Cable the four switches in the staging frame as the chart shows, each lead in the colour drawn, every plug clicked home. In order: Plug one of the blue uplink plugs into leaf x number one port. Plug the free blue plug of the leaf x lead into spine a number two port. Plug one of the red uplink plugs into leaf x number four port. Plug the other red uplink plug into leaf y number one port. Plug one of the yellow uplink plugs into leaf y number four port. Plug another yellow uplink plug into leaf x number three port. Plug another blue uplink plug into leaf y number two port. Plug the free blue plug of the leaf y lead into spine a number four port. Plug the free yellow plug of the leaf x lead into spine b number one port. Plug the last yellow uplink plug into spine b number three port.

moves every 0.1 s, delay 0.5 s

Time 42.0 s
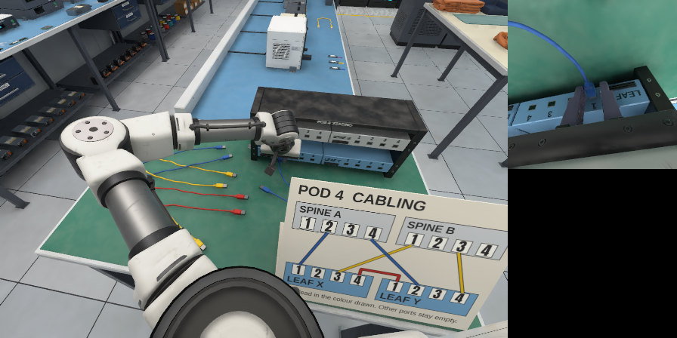C550 R524637375508591540402501517024e439565315 E490550

R495467473500489500500
R495479477500484500500e502480495
R496491482499480500500e508484502
R496500484499474500500e512489508
R495503483499469500500e518494513
R495505480500463500500e521494516
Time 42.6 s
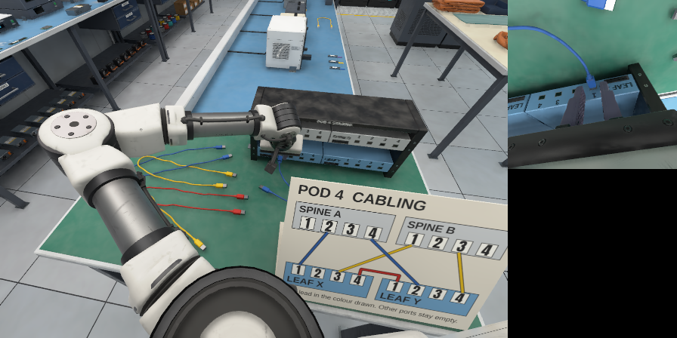C550 R523629371507591541401500516024e436558311 E490550

R495506477500460500500e522495517
R494508475500458500500e523498517
R494511476500459500500e520503516
R492522483500467500500e513511513
R492532490499477500500e508517511
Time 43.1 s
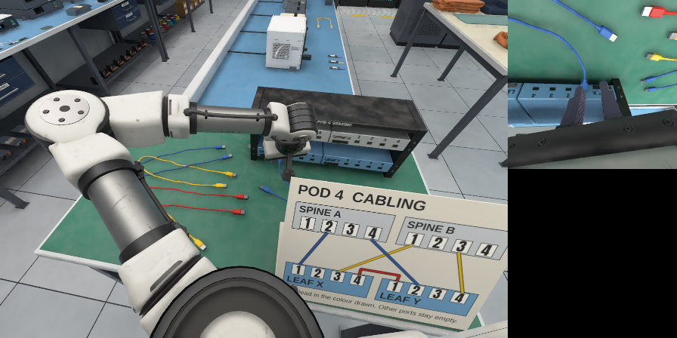C550 R520622359491591540403500476024e440551312 E490550

R493526496499488500500
hold
R500501499
hold
hold
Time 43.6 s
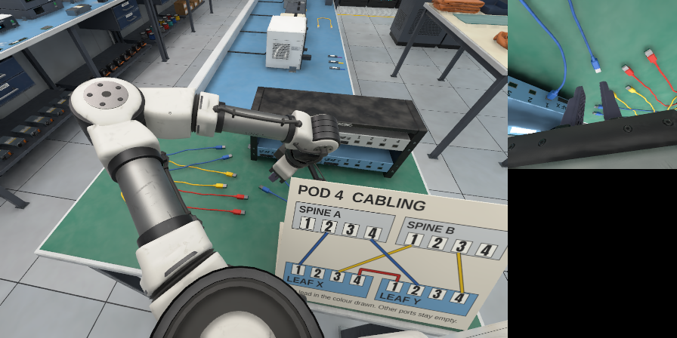C550 R517627348468591526438501421024e449552320 E490550

R502495509500514500500
R505489516500528501500
R506485520501535501500e486488487
R506485520501535500500e485490485
R506486520500535500500e483493484
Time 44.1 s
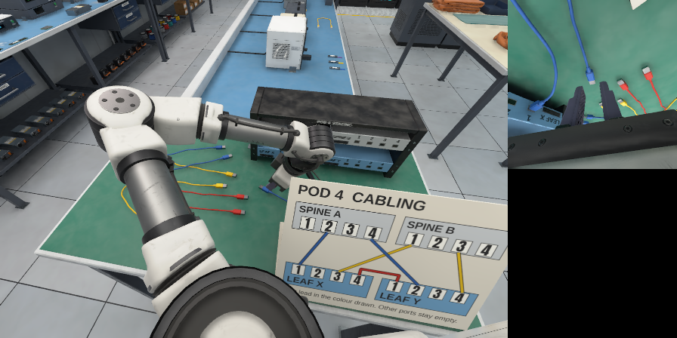C550 R516634347465591522447500415024e450556321 E490550

R507486519500536500500e483496484
R507486519501536500500e482498483
R507487519501535500500e482502484
R507495521501533500500e486508489
R508504523500529500500e491512496
